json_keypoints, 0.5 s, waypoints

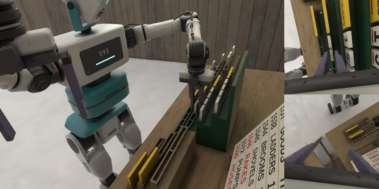R 390 -352 401, 0 0 -100, 52 86 0, 128. L 441 215 117, -2 10 -99, 99 14 0, 24. Base. Camera 740 -436 612, -59 62 -52, 77 63 -13
{"right": {"points": [390.0, -352.3, 520.8, 352.0, -415.3, 400.5, 428.6, -288.6, 401.1]}, "left": {"points": [443.0, 202.2, 236.7, 462.7, 217.8, 117.3, 419.3, 211.6, 117.4]}, "base": [0.0, 0.0, 0.000]}

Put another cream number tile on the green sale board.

{"right": {"points": [389.9, -352.3, 520.9, 351.9, -415.2, 400.6, 428.4, -288.6, 401.2]}, "left": {"points": [426.3, 278.8, 274.6, 446.1, 294.3, 155.2, 402.7, 288.1, 155.3]}}
